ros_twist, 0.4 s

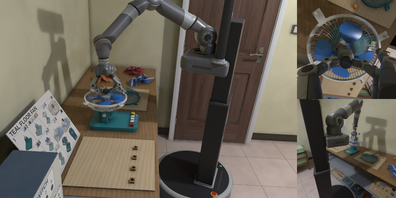R 510 425 205, -5 -3 -100, -81 -58 6, 25, tips 0 -27 157, 30 95 177, 0 22 160, -30 94 176. Base. Camera -200 1603 805, 32 -85 -42, -92 -38 6

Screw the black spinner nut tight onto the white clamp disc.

twist: {linear: {x: 0.000, y: -0.001, z: -0.007}, angular: {x: 0.00, y: 0.00, z: 0.00}}
gripper: {position: 0.011}
thumb: {thumb_x: 0.000, thumb_y: 0.000, thumb_z: 0.000}
index: {index_x: 0.000, index_y: 0.000, index_z: 0.000}
middle: {middle_x: 0.000, middle_y: 0.000, middle_z: 0.000}
ring: {ring_x: 0.000, ring_y: 0.000, ring_z: 0.000}
cmd_vel: {linear: {x: 0.000, y: 0.000}, angular: {z: 0.000}}
